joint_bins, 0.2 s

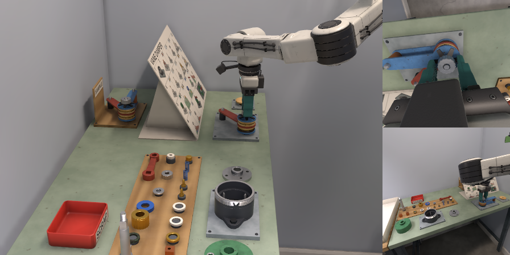R joints -78 82 105 108 -77 -78 127, 697 157 951, 0 0 -100, -35 94 0, 41. Torso joints 515. Base. Camera 326 1598 1603, 33 -84 -44, -93 -36 0

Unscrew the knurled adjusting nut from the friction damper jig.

129 132 131 128 125 133 199 3 128 128 128 128
